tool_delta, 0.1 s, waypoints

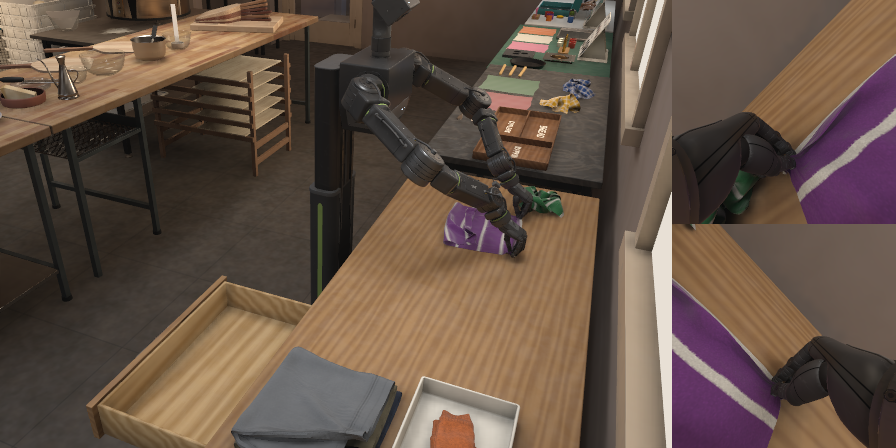R 580 1003 1605, 2 100 0, 96 -2 -28, 0, tips 13 31 105, 18 41 105, 2 39 104, -11 38 103, -23 40 92. L 665 1003 1842, 1 100 0, -92 1 39, 0, tips 13 -35 105, 19 -44 106, 4 -40 106, -10 -38 102, -23 -40 92. Base. Camera 1836, 1 49 87, 100 -1 0

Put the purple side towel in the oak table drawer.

R501492452500499500500t504533482i497481490m502493496r500501500l500501500 L499509452501501501500t504466481i497519490m501511494r500500500l500500500 B500500500
